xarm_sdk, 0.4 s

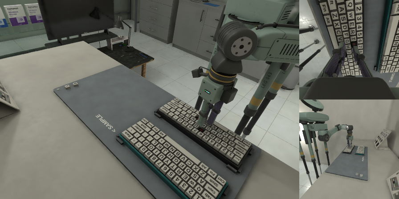R 552 145 65, 0 0 -100, 100 -1 0, 22. Camera 949 334 440, -51 -59 -62, -79 60 8
arm.set_servo_cartesian([551.9, 145.4, 64.8, -179.9, 0.1, 89.6])
arm.set_gripper_position(155)

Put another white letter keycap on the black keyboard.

arm.set_servo_cartesian([613.8, 45.5, 65.1, -180.1, -0.1, 70.6])
arm.set_gripper_position(184)
